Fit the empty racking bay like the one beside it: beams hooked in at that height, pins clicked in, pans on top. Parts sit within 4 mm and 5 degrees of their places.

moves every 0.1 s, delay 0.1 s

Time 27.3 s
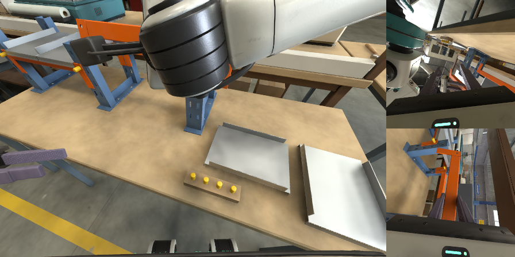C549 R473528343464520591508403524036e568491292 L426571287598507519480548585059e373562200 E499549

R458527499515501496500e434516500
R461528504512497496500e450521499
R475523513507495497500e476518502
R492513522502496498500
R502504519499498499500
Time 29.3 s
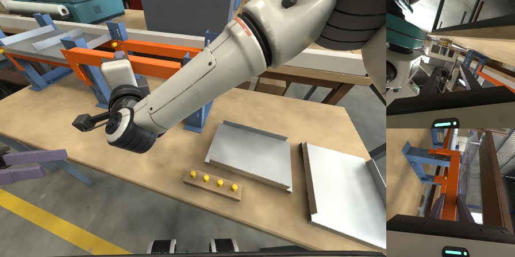C549 R452544349462501592499400501036e539501294 L426571287598507519480549585059e373562200 E499549

R500517499e501519499 L500518499e500521499
R500509500501500500500e502512499 L500511500e500514500
hold
hold
hold
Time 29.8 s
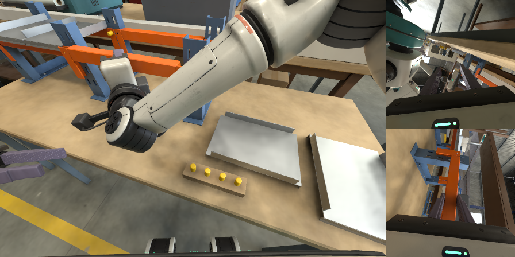C549 R452543349462500592500400500036e540501293 L426570287598507519480548585059e373562200 E499549

hold
hold
R503499506
R505500512
R506499514501500501500
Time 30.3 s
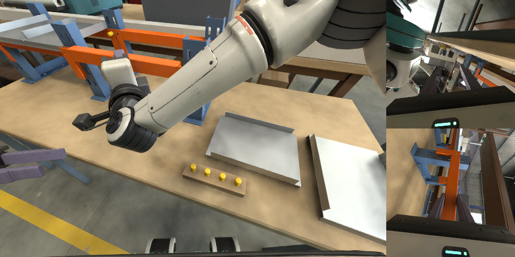C549 R452543350462500592500400500036e540501294 L426570287598507519480548585059e373562200 E499549

R505499511
R504499510
R503499509
R502500506
R501501501e498499499
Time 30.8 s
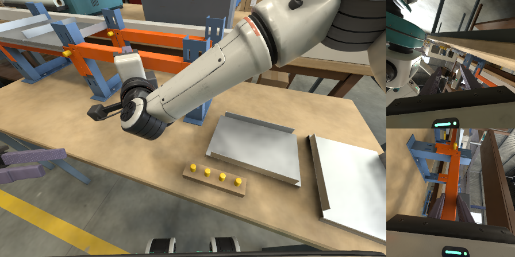C549 R455544357462500592500400500036e543502295 L426570287598507519480548585059e373562200 E499549

R501503500e496498498
R500505500e495499498
R500506500e495500499
R500505500e496500499
Re497500499
